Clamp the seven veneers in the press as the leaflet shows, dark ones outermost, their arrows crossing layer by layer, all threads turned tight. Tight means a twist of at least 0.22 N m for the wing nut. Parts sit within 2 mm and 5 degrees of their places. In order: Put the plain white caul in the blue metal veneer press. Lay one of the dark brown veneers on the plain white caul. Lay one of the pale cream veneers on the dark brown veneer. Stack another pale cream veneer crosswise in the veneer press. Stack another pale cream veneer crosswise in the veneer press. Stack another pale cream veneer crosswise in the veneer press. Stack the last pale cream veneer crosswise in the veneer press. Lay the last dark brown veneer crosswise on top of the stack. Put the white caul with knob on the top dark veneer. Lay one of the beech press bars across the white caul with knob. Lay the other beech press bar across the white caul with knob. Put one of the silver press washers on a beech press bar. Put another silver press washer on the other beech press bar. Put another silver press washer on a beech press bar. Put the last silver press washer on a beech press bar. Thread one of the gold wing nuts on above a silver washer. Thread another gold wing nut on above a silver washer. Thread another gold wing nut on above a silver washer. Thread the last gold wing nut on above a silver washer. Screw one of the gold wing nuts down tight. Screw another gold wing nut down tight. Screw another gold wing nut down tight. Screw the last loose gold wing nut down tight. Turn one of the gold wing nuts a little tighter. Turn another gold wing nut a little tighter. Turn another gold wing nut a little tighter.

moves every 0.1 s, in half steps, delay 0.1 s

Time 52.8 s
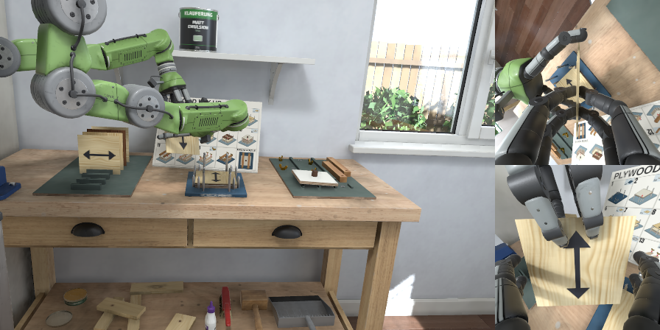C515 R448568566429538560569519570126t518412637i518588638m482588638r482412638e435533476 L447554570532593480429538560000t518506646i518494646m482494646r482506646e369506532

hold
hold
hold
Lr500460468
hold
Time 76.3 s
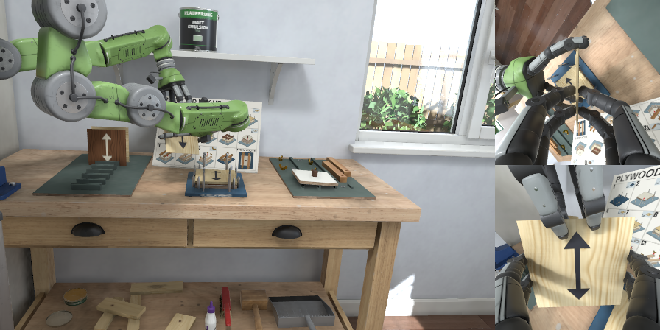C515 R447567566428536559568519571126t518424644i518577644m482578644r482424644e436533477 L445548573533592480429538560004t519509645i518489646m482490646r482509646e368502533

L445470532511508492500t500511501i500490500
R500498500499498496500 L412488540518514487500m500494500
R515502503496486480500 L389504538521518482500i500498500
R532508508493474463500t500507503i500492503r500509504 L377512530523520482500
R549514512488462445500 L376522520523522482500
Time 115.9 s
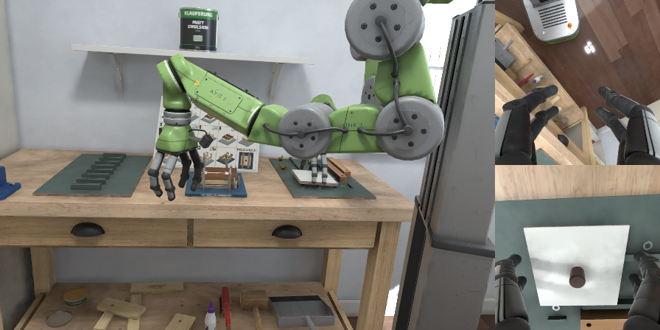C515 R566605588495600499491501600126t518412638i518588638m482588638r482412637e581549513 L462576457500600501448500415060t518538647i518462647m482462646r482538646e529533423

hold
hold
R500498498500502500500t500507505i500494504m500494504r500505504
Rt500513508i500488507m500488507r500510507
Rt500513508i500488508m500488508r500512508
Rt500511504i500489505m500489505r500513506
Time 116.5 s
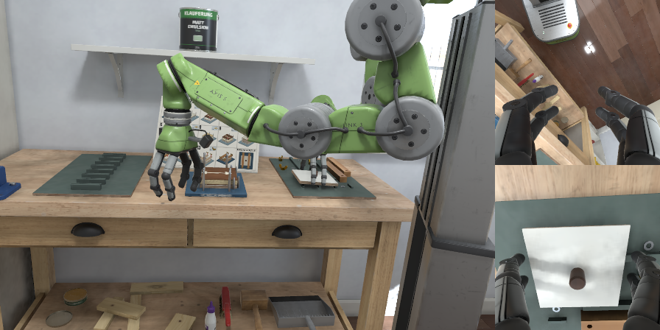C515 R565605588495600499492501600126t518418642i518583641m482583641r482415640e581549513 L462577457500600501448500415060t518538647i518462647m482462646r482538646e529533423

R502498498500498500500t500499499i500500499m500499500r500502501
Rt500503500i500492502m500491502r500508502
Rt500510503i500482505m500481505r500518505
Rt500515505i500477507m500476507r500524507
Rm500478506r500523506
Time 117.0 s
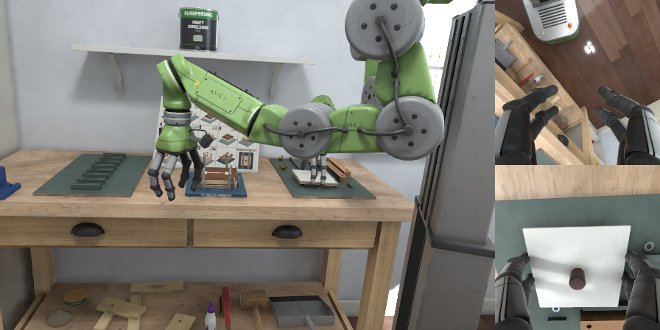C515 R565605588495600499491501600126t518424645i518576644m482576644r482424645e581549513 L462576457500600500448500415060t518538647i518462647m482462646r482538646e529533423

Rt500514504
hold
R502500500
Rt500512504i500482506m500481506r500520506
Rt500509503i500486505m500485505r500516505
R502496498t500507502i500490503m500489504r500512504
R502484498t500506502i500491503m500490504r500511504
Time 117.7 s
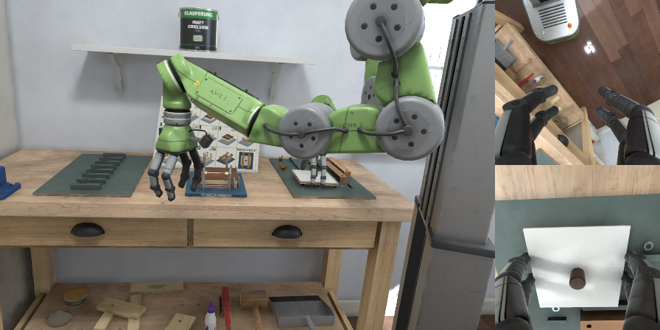C515 R565604588495600499491501600126t518424645i518576645m482576645r482424645e581549513 L462577457500600501448500415060t518538647i518462647m482462646r482538646e529533423

R502466500i500491503m500491503r500510503
R500440500i500492503r500509503
R492422499t500511503i500484505m500483505r500517505
R457424508t500514504i500479506m500479506r500522506e490468526
R418438517500500498500t500511503i500484505m500483505r500518505e481472540
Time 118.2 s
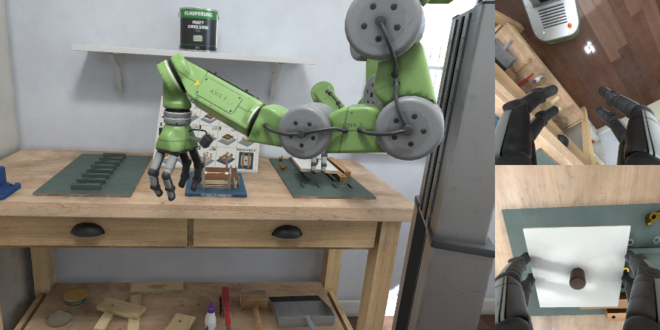C515 R564591589495600499491500600126t518424645i518576644m482576645r482424645e580544514 L462576457500600500448500415060t518538647i518462647m482462646r482538646e529533423

R393454513t500508503i500487504m500487504r500514504
R381466503t500506503i500490504m500490504r500511504
R379472491500500500500t500505502i500492503m500492503r500508503
R379474483502500500500t500505502i500494503m500493503r500507503
R381480473502500500500t500507502i500490503m500489504r500511504
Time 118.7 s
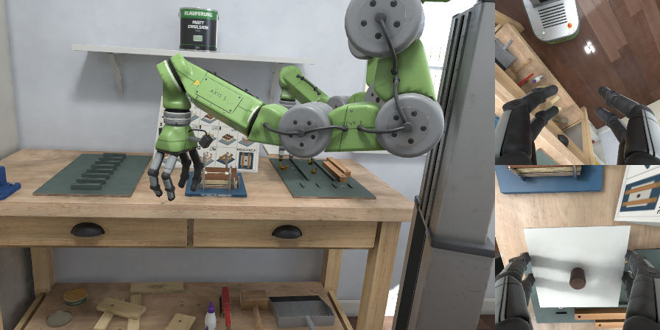C515 R533581590497600499491501600126t518424645i518577644m482577644r482424645e572536524 L462577457500600500448500415060t518538647i518462647m482462646r482538646e529532423

R382486464500500500500t500513504i500481506m500480506r500520506e450488517
R383494458500500500500t500515504i500479506m500478506r500522506e448492514
R384496456i500479506m500478506e443488512
R384496454500500500500t500513504i500481506m500480506r500520506e439484511
R384498454t500511503i500484505m500483505r500517505e433484510
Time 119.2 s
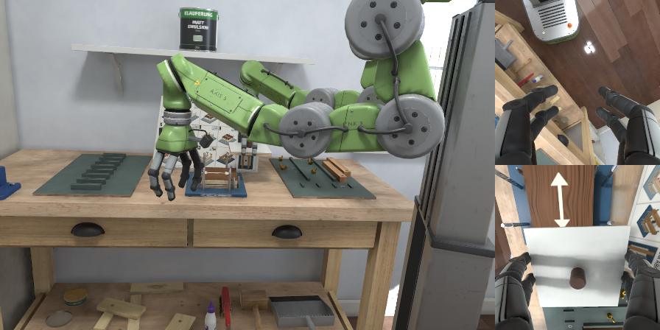C515 R500579580499600499491501600126t518425645i518576645m482576645r482425645e558532528 L462576457500600500448500415060t518538647i518462647m482462646r482538646e529532423

R388504455t500509503i500486504m500486504r500515504e430486509
R399512459500500500500t500508503i500488504m500487504r500513504
R436530473i500489504m500488504r500512504
R473546487t500507502i500491503m500490503r500510503
R495550495m500491503
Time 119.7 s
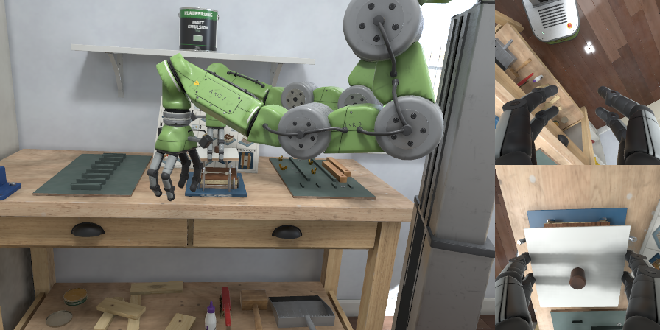C515 R475586570501600499491501600126t518424645i518577644m482577644r482424645e541530530 L462577457500600500448500415060t518538647i518462647m482462646r482538646e529533423

R504542499i500491503r500509503
R506530501t500509503i500488504m500487504r500512504
R502518500t500514504i500480506m500479506r500520506
R500508498t500515504i500479506m500478506r500521506
Rt500511503i500484505m500484505r500516505
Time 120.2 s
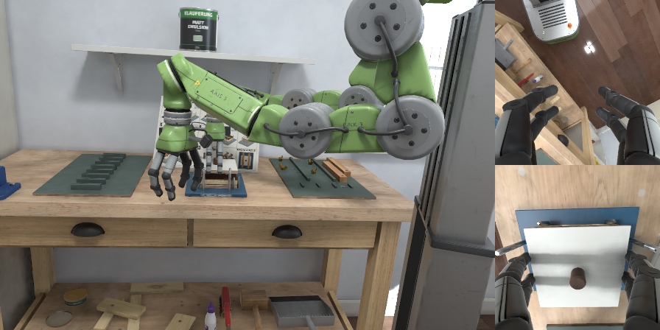C515 R476593570500600499491501600126t518425645i518576644m482576644r482425645e541533530 L462576457500600500448500415060t518538647i518462647m482462646r482538646e529533423

Rt500508503i500489504m500488504r500512504
Rt500506502i500492503m500491503r500509503
Rt500505502i500494503m500493503r500507503
Rt500504502i500495502m500494503r500505502
Rt500509503i500487504m500486505r500513504
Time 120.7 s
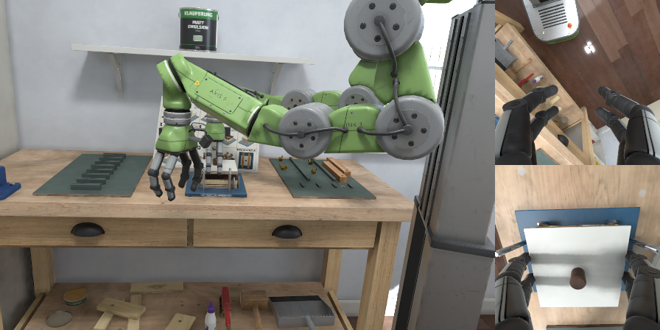C515 R476594570500600499491501600126t518424645i518577644m482577644r482424645e541533530 L462576457500600501448500415060t518538647i518462647m482462646r482538646e529533423

Rt500515504i500479506m500478506r500521506
Ri500479506m500478506
Ri500479506m500478506r500521506
Rt500512504i500483505m500482505r500517505
Rt500510503i500486504m500486504r500514504
Rt500508503i500489504m500488504r500511504
Ri500490503m500490503r500510503
Rt500507502i500492503m500491503r500508503
Rt500506502i500493503m500492503r500507503
R502504498
R502512498t500508503i500490504m500489504r500510503
R502518498t500514504i500480506m500480506r500519505
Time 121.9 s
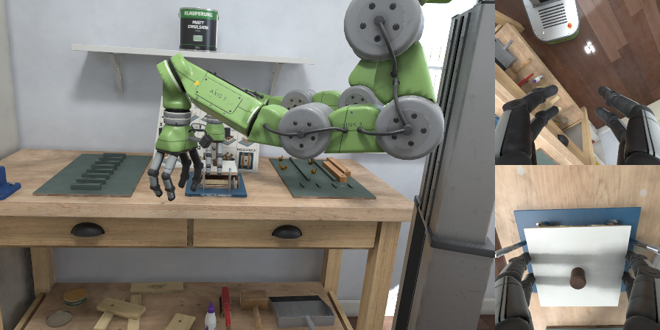C515 R475595570500600499491501600126t518425645i518577644m482577644r482424645e541534530 L462577457500600501448500415060t518538647i518462647m482462646r482538646e529533423

R504518497t500515504i500479506m500478506r500521505
R504510497t500515504i500478506m500477506
hold
hold
Rt500512504i500484505m500483506r500515505
Rt500509503i500488504m500487505r500511504
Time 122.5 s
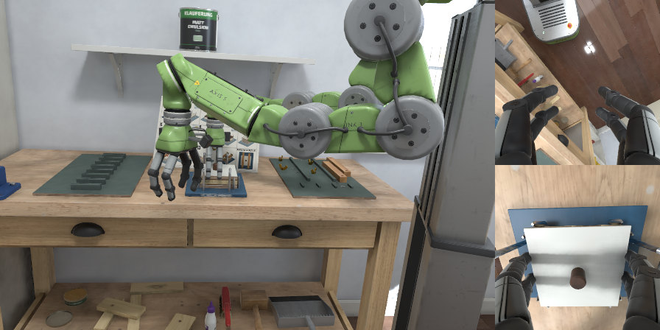C515 R476598570500600499491501600126t518425645i518577644m482577644r482425645e542535530 L462577457500600501448500415060t518538647i518462647m482462646r482538646e529533423

Rt500505501i500494502m500493502r500506502
R502500498500502500500t500501500i500499500m500499500r500501500
Rt500499500i500501500m500501500r500499500
Rt500499500i500501500m500501500r500499500
Rt500498500i500502500m500501500r500498500
Rt500498499i500502500m500502500r500498500
R502480500t500494496i500505497m500507496r500494496
R502448500t500490493i500509494m500509494r500490493
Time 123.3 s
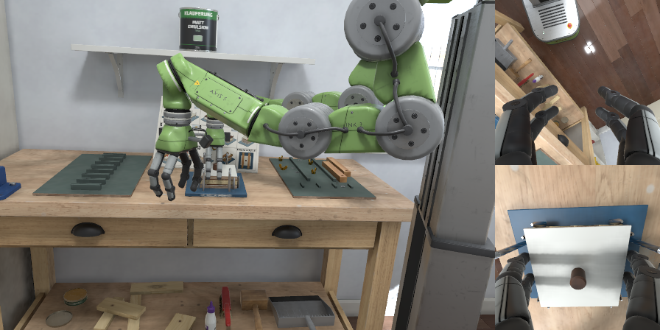C515 R476598570500600499492501600126t518421644i518581643m482581643r482421644e542535530 L462577457500600501448500415060t518538647i518462647m482462646r482538646e529533423

R502428498
R502428498500498500500t500495497i500505496r500494496e494472503
R502446498m500501499e492480503
R502474498
hold
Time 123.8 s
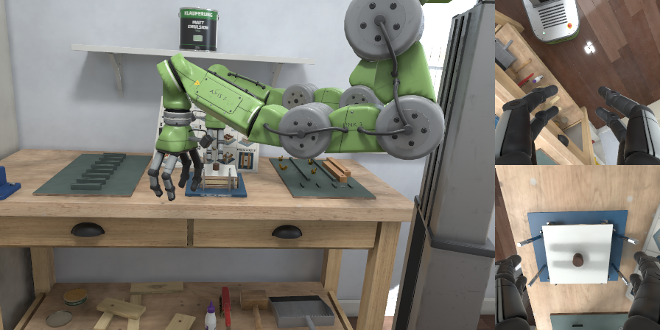C515 R476582570500600499491501600126t518412638i518588638m482588638r482412638e541529530 L462576457500600501448501415060t518538647i518462647m482462646r482538646e529532423

hold
hold
R535498512500488500500t500506504i500495504m500494504r500506504
R572498526500474500500t500512507i500489507m500489507r500511507
R600498535500464500500t500512508i500488508m500488508r500512508
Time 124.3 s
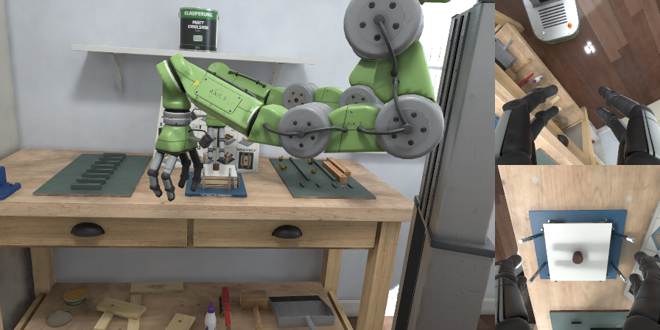C515 R478582571500600499487501599126t518413639i518588638m482587638r482413638e543529530 L462577457500600501448501415060t518538647i518462647m482462646r482538646e529532423

R615498542502456500500t500510505i500487506m500488506r500512506
R622500545502452500500t500507502i500488503m500488503r500512503
R624502545500452498500t500507501i500489502m500488501r500512501
R624504543500454498500i500489500m500488500r500511500
R621506541500454498500t500504500i500487500m500489500r500512500
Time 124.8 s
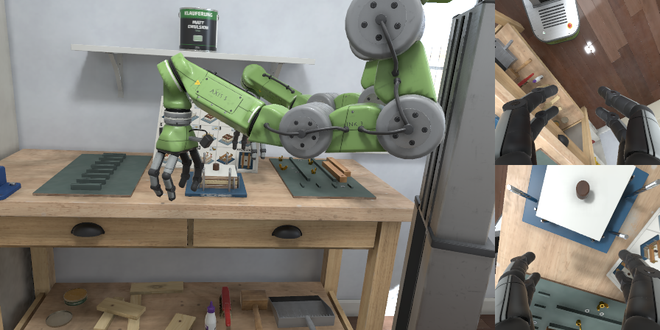C515 R508582583499600500449500586124t518429647i518569646m482568647r482432647e561536528 L462576457500600501448501415060t518538647i518462647m482462646r482538646e529532423

R624508536502452498500t500505500i500488500m500488500r500512500
R628508532502452498500t500510500i500488500m500488500r500512500
R631506525502452498500t500510500i500488500m500488500r500512500
R630506521500452498500t500510500i500488500m500488500r500512500
R629506519499454496500t500509500i500488500m500488500r500512500
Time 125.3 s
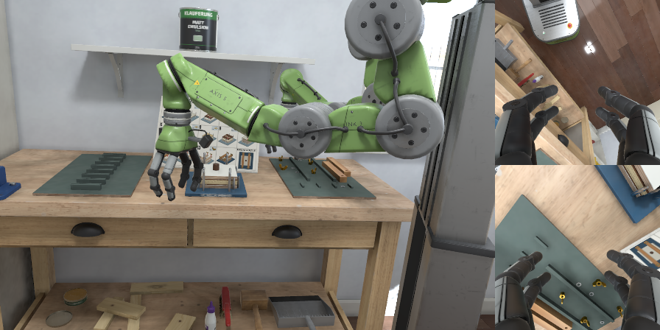C515 R542584593499600500417499555094t518441647i518551646m482550647r482450647e573541525 L462577457500600501448501415060t518538647i518462647m482462646r482538646e529532423

R630506521502454498500t500509500i500488500m500488500r500512500
R630508521502452498500t500509500i500488500m500488500r500512500e527508503
R629508519502452498500t500510500i500489500m500490500r500511500
R628508520502454498500t500510500i500495500m500495500r500505500
R617516517502458498500t500510500i500496500m500496500r500504500
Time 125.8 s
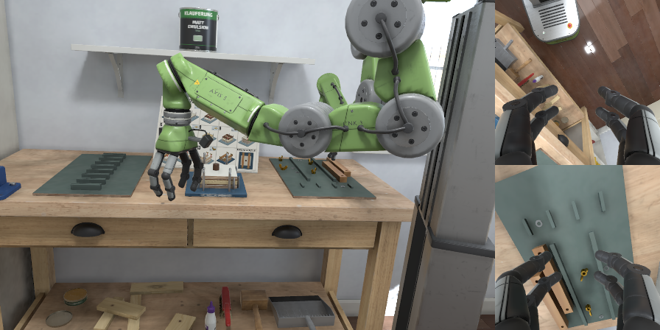C515 R580587600499600500400499509059t518457647i518532647m482532647r482469647e582546526 L462577457500600501448501415060t518538647i518462647m482462646r482538646e529532423

R581534512502470498500t500512500
R541548505500484498500t500502499i500495499m500495499r500505499
R516542501t500506498i500487497m500488497r500512497
R506530499t500504500i500500501m500501500r500499500
R502514498502500498500t500507499i500495499m500495499r500505499
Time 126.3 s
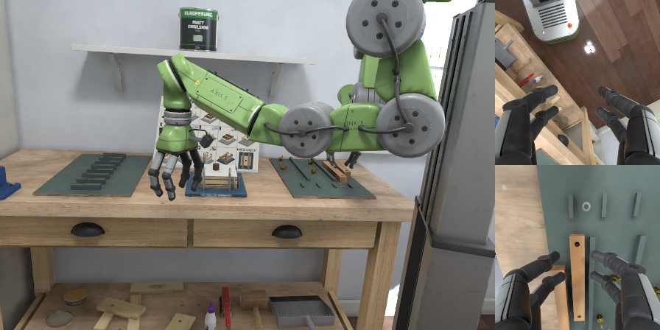C515 R595597602499600499401499490039t518468646i518523645m482523645r482477645e585551528 L462576457500600500448500415060t518538647i518462647m482462646r482538646e529532423

Rt500502501i500506502m500506502r500494502
R502498498m500504501r500496501
Ri500505501
hold
hold
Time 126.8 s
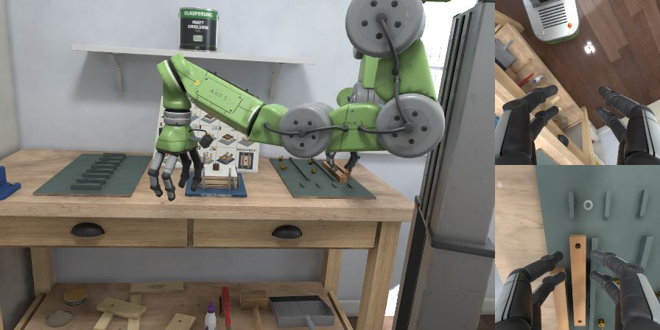C515 R595598602500600500401500490041t518471647i518528647m482528647r482472647e585552528 L462576457500600500448500415060t518538647i518462647m482462646r482538646e529532423

R500512498
R498524498
R498528498
R502526498
R501516496
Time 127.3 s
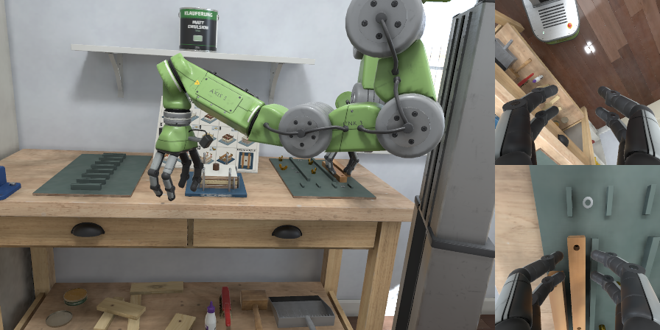C515 R595603603500600500401500490042t518471647i518529647m482529647r482471647e585554528 L462577457500600500448500415060t518538647i518462647m482462646r482538646e529532423

hold
hold
hold
Rt500506500i500495500m500495500r500506500
R503504495500502500500t500511500i500489500m500489500r500511500
Rt500504499i500494499m500494499r500506499
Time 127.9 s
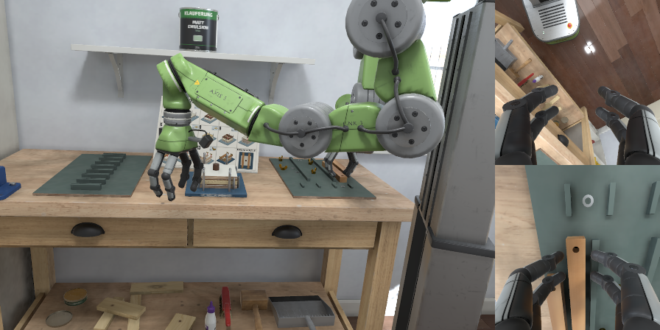C515 R594604603499600500400499490037t518474647i518528646m482527646r482474647e585554527 L462577457500600501448500415060t518538647i518462647m482462646r482538646e529532423

R504504497500500498500t500515495i500477493m500477493r500521493
Rt500526487i500463481m500463481r500536481
Rt500533482i500456473m500456472r500545472
Rm500457473
Rt500531483i500458474
Rr500543473
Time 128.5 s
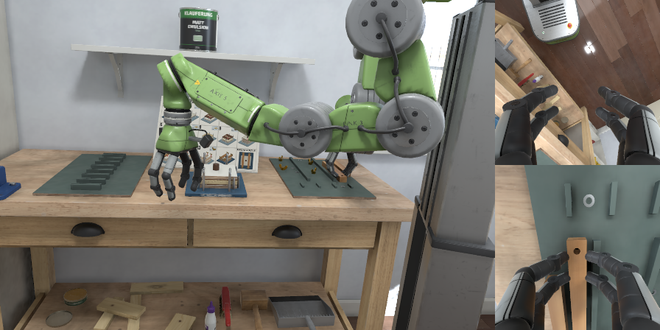C515 R595604603500600500400500490021t518482645i518519645m482519645r482482645e585554527 L462576457500600500448500415060t518538647i518462647m482462646r482538646e529532423

hold
hold
R502482498
R502462498
R499436496
R491420494
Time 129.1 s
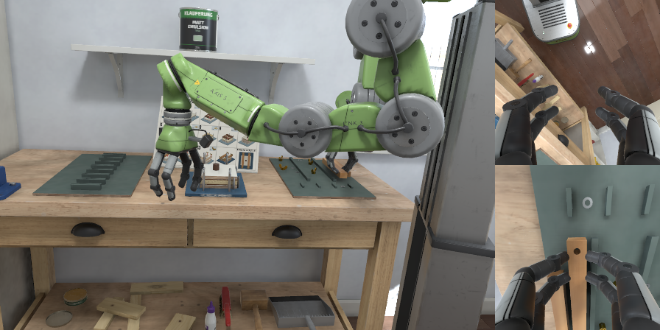C515 R595597602500600500400500491021t518482645i518519645m482519645r482482645e585551528 L462577457500600500448500415060t518538647i518462647m482462646r482538646e529532423

R455422490500504500500
R416440483500510500500
R390460477500514502500
R377476473498516502500
R373482474498516502500
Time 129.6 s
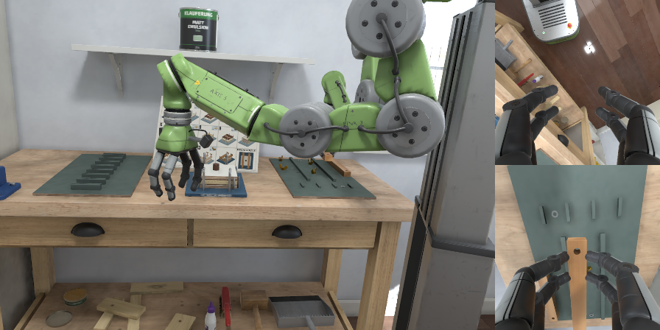C515 R575583599501600501400501499021t518482645i518519645m482519645r482482645e581544525 L462577457500600500448500415060t518538647i518462647m482462646r482538646e529532423

R373484474498514502500
R375484474500514502500
R375484474500516502500
R375484472501514504500
R376482467500512502500
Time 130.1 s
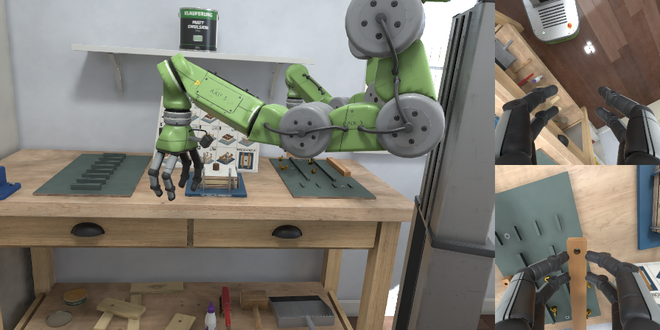C515 R537579591501600500401501514021t518482645i518519645m482519645r482482645e572536525 L462576457500600500448500415060t518538647i518462647m482462646r482538646e529532423

R378484455498510502500e459486509
R382484444e460492503
R387488435501496504500e461492497
R392488430500490502500e458490493
R393492428500486502500
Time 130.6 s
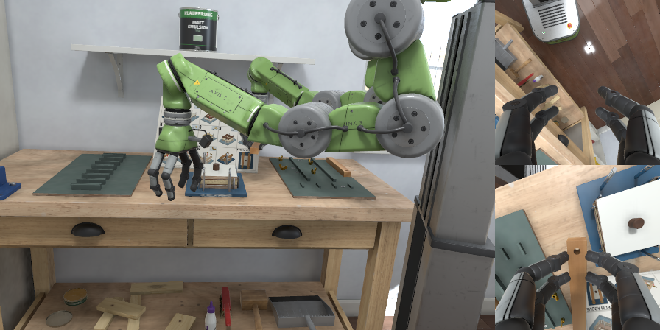C515 R506576576501600500401501515021t518482645i518519645m482519645r482482645e560532525 L462576457500600500448500415060t518538647i518462647m482462646r482538646e529532423

R391494426498482502500
R391498426498480502500
R393498428500480502500
R400500433500480502500
R412504439499482504500
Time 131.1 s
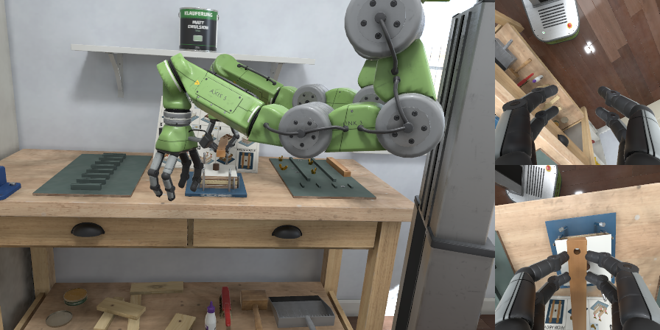C515 R479575558501600500400501499021t518482645i518519645m482519645r482482645e548529524 L462577457500600500448500415060t518538647i518462647m482462646r482538646e529532423

R444516461501488504500
R476528482
R497528494500498502500
R504520497
hold
